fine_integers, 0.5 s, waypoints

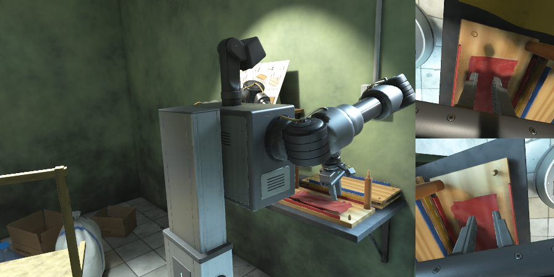R 473 -104 900, 28 0 -96, -96 -3 -28, 27. L 467 110 901, 29 1 -96, 96 2 29, 24. Base. Camera -556 -710 1368, 57 80 -19, 81 -59 -6
47285,-10407,90020,-20968,20380,-3041,2696,46704,11035,90130,20451,20939,3140,2406,0,0,0

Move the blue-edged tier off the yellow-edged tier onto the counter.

64227,-11201,90856,-22553,21881,19,2696,63570,12838,90869,21874,22479,8,2406,-11,0,1
